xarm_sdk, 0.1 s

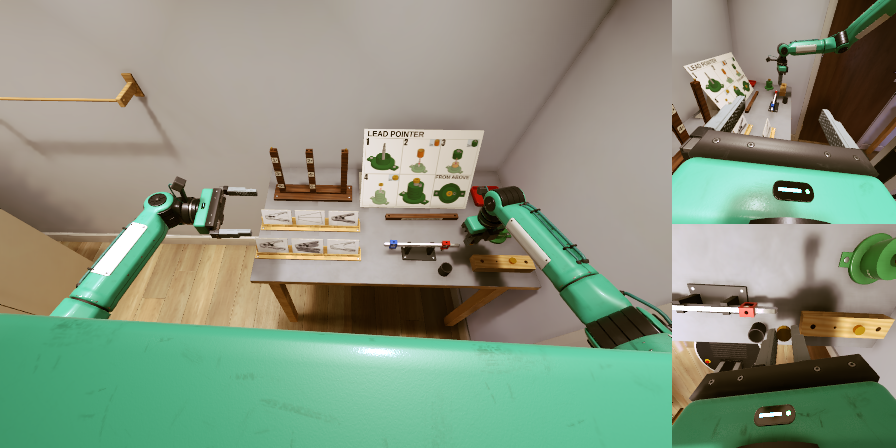R 588 -408 126, 0 -1 -100, 26 -97 1, 21. L 521 247 329, 8 -99 -7, -100 -8 -6, 110. Base. Camera 125 4 911, 54 3 -84, 6 -100 0
right.set_servo_cartesian([587.8, -407.6, 126.3, 179.6, 0.2, 14.9])
right.set_gripper_position(159)
left.set_servo_cartesian([521.4, 246.8, 329.0, -141.2, -84.9, -124.0])
left.set_gripper_position(850)
base.move(0.0, 0.0, 0.0)

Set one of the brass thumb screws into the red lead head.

right.set_servo_cartesian([597.5, -364.9, 131.3, 179.7, 0.2, 14.9])
right.set_gripper_position(0)
left.set_servo_cartesian([521.3, 246.9, 329.0, -140.8, -84.9, -124.5])
base.move(-0.1, -0.1, 0.0)
